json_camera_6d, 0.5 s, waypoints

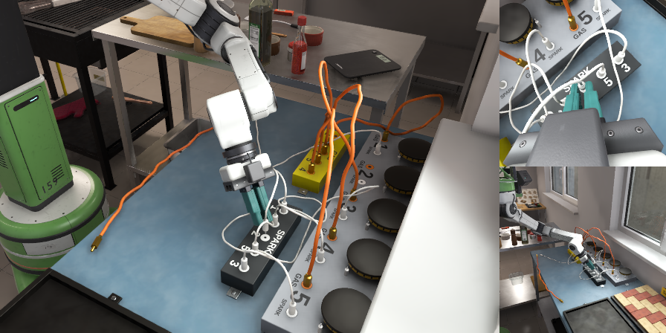R 25 104 908, 31 95 6, -85 31 -42, 11. Base. Camera 721, 1 -79 -61
{"arm": {"position": [0.025, 0.104, 0.908], "rotation": [0.415, -0.076, -0.906, -0.853, 0.312, -0.417], "gripper": 0.011}, "base": [0.000, 0.000, 0.000]}

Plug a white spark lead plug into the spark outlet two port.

{"arm": {"position": [0.025, 0.115, 0.916], "rotation": [0.416, -0.076, -0.906, -0.853, 0.312, -0.418], "gripper": 0.000}, "base": [0.000, 0.000, 0.000]}
